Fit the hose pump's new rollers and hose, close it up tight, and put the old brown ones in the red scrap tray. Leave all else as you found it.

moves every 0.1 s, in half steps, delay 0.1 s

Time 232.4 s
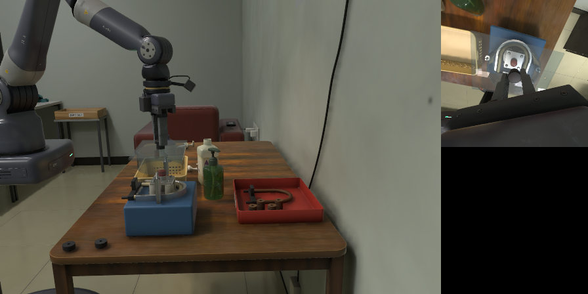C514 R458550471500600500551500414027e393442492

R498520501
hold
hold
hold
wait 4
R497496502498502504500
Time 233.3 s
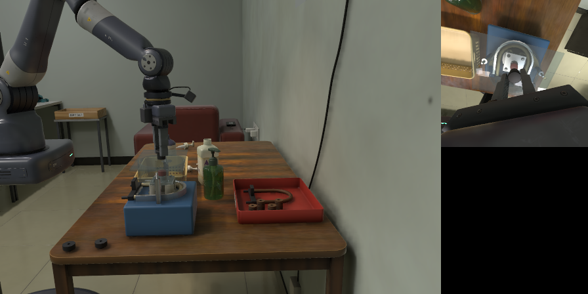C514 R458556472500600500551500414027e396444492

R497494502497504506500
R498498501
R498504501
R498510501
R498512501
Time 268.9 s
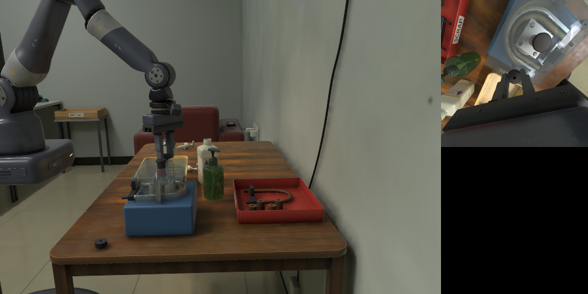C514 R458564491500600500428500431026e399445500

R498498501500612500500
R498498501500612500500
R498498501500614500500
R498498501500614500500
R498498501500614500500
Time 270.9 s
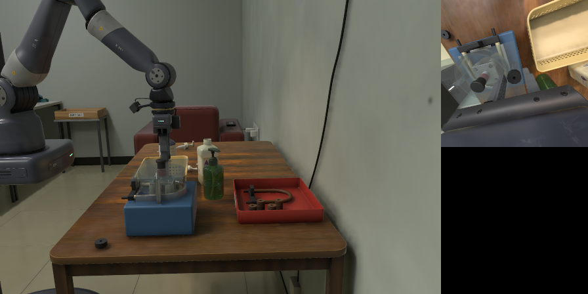C514 R458564491500600500490500600038e399445500

R497498499500388500500
R498498501502382499500
R500500500502384499500
R499498498500384500500
R497498499500382500500
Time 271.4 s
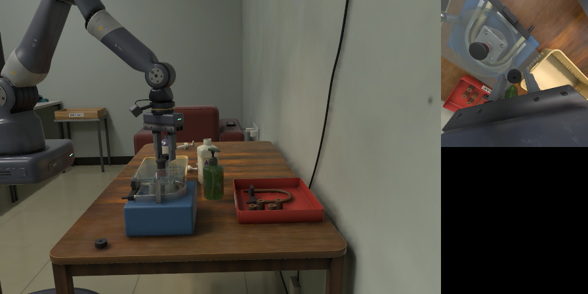C514 R458564491500600500409500542038e399445500

R498498501500380500500
R499500498500382500500
R499500498500382500500
R497500499500382500500
R498498501500384500500
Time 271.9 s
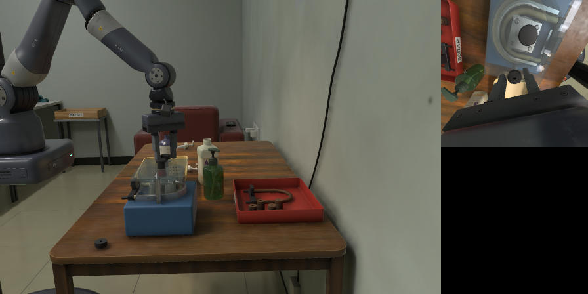C514 R458564491500600500429500430038e399445500

R500498500500384500500
R500498500500384500500
R497498499500384500500
R497498499500382500500
R497500499500382500500
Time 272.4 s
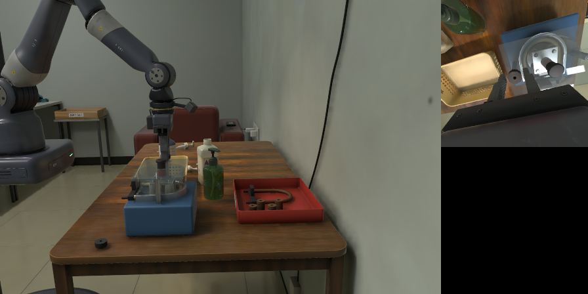C514 R458564491500600500518500402038e399445500

R500500500500392500500
R500500500500432500500
R497498499500474500500
R497498499
hold
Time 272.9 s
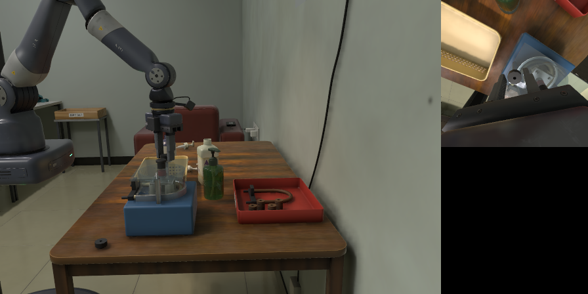C514 R458564491500600500573500432038e399445500

R500500500500502500462
hold
hold
R497498499
R497498499500508500500
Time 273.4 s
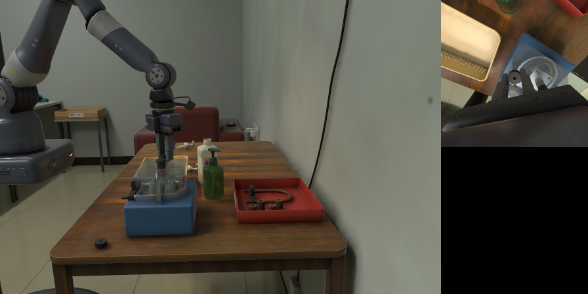C514 R458564491500600500573500431026e400445500

R497498499500544500500
R497498499500584500500
R497498499500602500500
R497498499500608500500
R497498499500606500500
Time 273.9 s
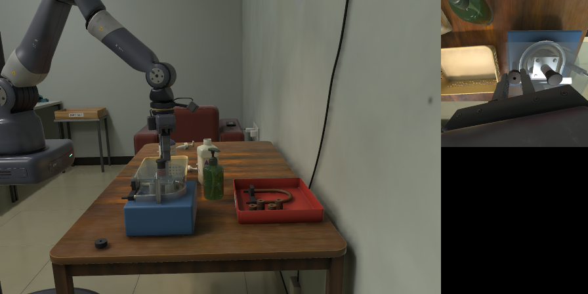C514 R458564491500600500520500402026e400445500

R497498499500608500500
R497498499500606500500
R498498501500608500500
R498498501500608500500
R498498501500606500500
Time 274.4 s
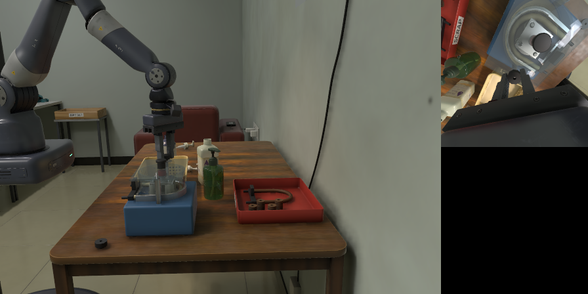C514 R458564491500600500428500431026e400445500

R498498501500606500500
R498498501500608500500
R498498501500608500500
R498498501500606500500
R498498501500608500500
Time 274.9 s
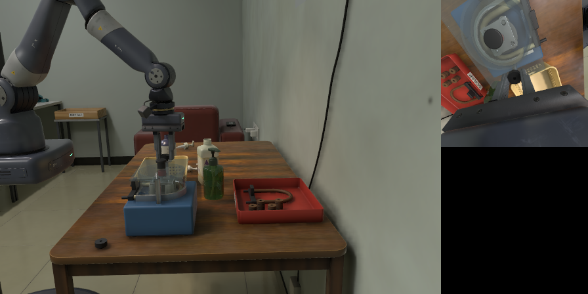C514 R458564490500600500403500523026e399445500

R498498501500606500500
R498498501500610500500
R498498501500604500500
R500498500500566500500
R500498500500526500500
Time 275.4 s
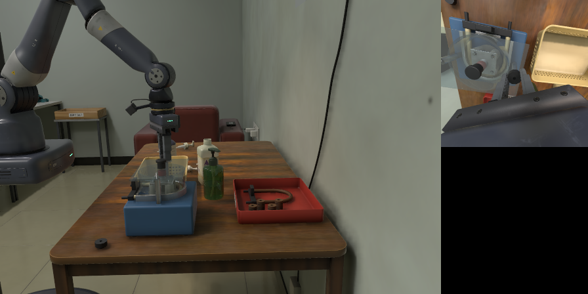C514 R458564491500600500458500591026e399445500

R498498501500510500500
hold
hold
R498498501500504500516
hold
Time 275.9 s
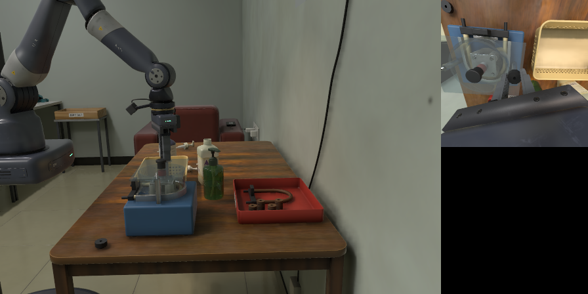C514 R458564491500600500463500593027e399445500

hold
hold
R499494498
R499474498
R498454497500498500500
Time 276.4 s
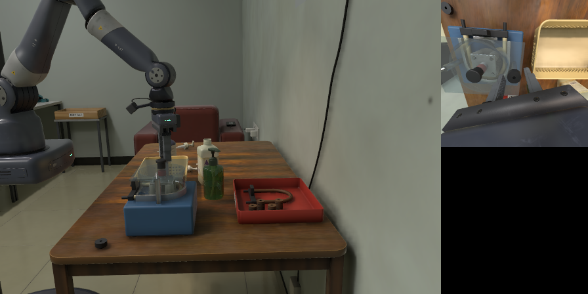C514 R458563491500600500464500593042e399445500

R489452485500480500500
R478462469500458500500
R467476450500432500500
R459486436500412500500
R453494430500402500500
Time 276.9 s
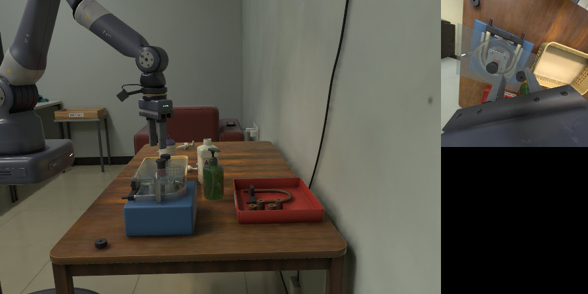C514 R453553483500600500431500573042e392440498

R453500430500400500500
R454506427500398500500
R454512427498398501500
R452520428498398501500
R453526430500398500500
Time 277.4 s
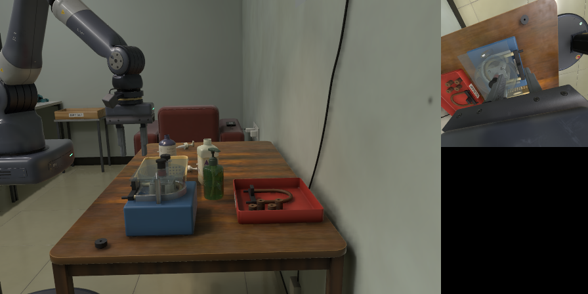C514 R440555463500600500401500488042e386438490

R456534431500400500500
R455542429498400501500
R454560427498398501500
R457578432500404500500
R467598450500426500500
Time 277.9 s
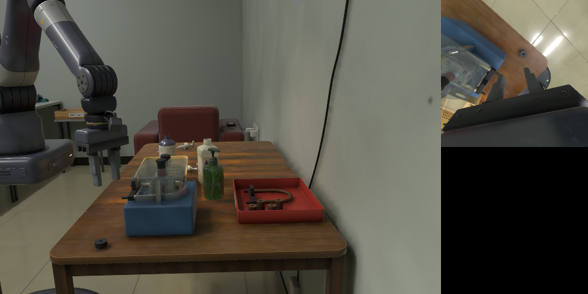C514 R429568444500600501450500414042e386442477

R477610467497450499500
R489592485497474499500
R495562496
R498532501
hold
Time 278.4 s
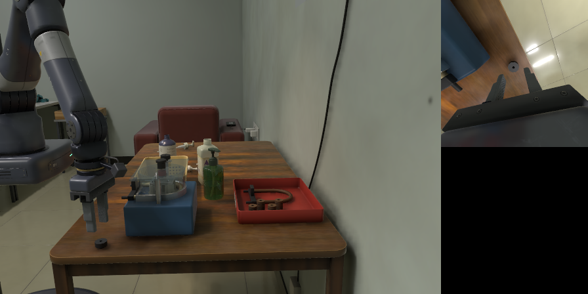C514 R424591438500600500480500402042e395457463

hold
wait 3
R500498500
R501498502
hold
hold
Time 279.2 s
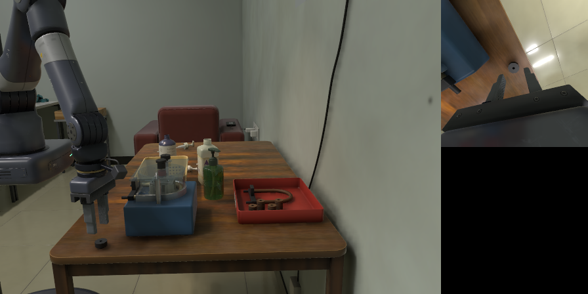C514 R425591438500600500479500402042e396457463

hold
R500468500
R500442500
R499468503
R501514502
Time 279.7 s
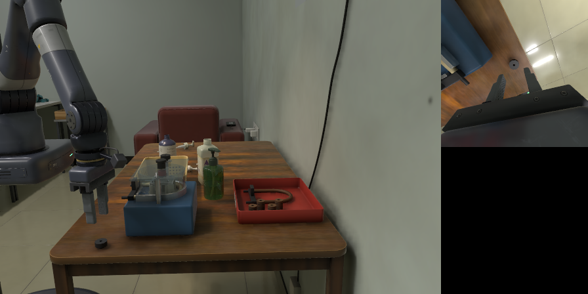C514 R425584438500600500479500402042e393453466

R501562502
R500584500
R498578501
R498554501
R500526500
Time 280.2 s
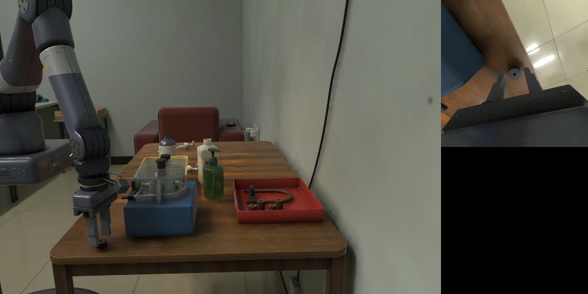C514 R425600438500600500479500402042e399463460

hold
hold
hold
R498498501500500500460
R498498501500500500460
R498498501500500500460
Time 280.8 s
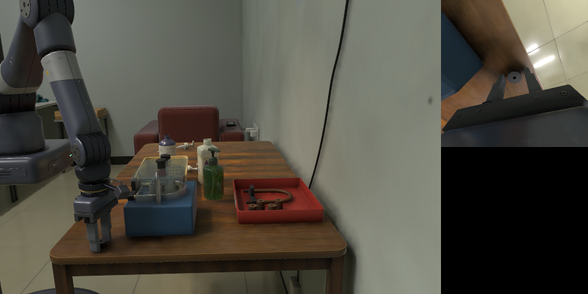C514 R425602438500600500479500402032e401466459

R498500501500500500468
hold
hold
R498488501
R498468501
R500440500
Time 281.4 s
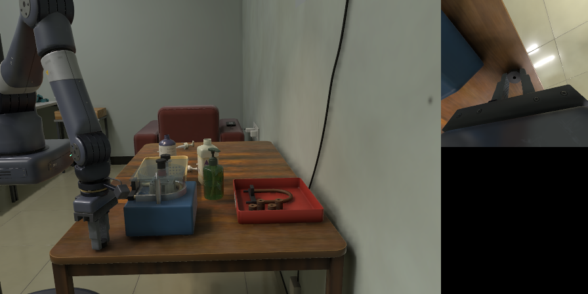C514 R425602438500600500479500402026e400465459

R500414500
R504398502500488500500
R513392506500470500500
R524402509500448500500
R531422514501428502500
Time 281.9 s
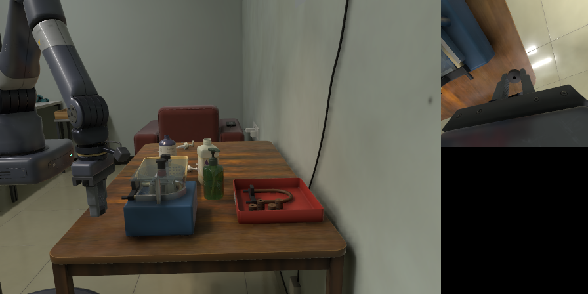C514 R426579439500600500490500401026e391450469

R535440517501414502500
R538452518500410500500
R539464517500410500500
R539470517500410500500
R537476516502410499500
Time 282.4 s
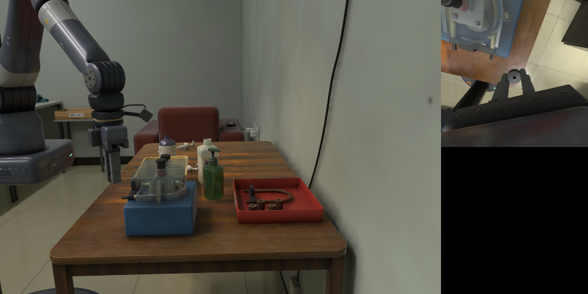C514 R436563443500600500562500421026e388444477

R537480516502410499500
R538484518500410500500
R538486518499408498500
R538488518499408498500
R539490517500408500500
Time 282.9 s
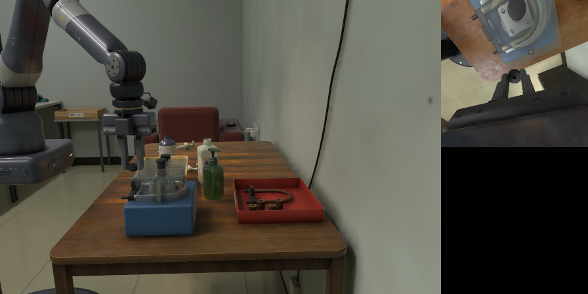C514 R446558448500600500600500494026e391444480

R538494518500410500500
R535498517502412499500
R529502514502426499500
R522506510500444500500
R513506506499464498500
